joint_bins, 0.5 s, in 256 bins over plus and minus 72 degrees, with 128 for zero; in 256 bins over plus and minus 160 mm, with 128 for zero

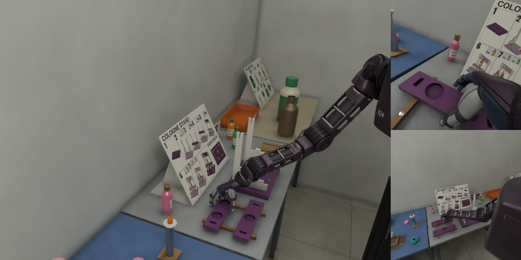R joints 25 9 -28 57 -2 -39 67, 585 -113 35, 18 33 -93, 87 -49 -1, 64, tips 13 1 105, 20 78 106, 5 76 105, -8 33 55, -18 33 50. Torso joints 817. Base. Camera 807 890 816, -10 -90 -42, -100 9 4

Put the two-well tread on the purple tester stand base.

129 127 128 123 127 132 129 161 128 132 128 128 123 128 128 127 128 128 128 128 128 128 128 128 128 128 128
